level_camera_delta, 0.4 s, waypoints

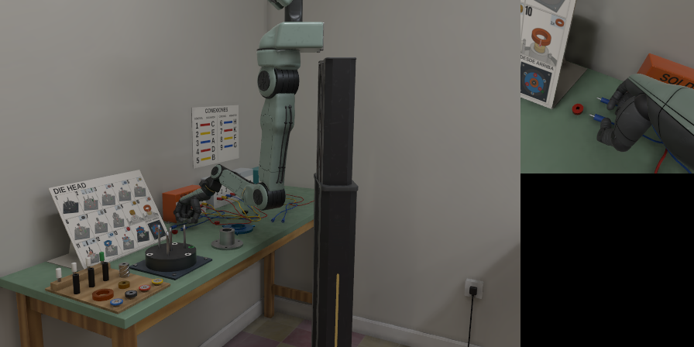R -319 561 1937, -18 94 -29, -85 1 53, 10, tips 22 35 129, 24 77 131, 7 52 90, -13 48 79. Base. Camera 586, 0 18 98, 100 0 0

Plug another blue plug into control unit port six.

R496527494500500500499t500500500i500499500m500500500r500501500 B500500500
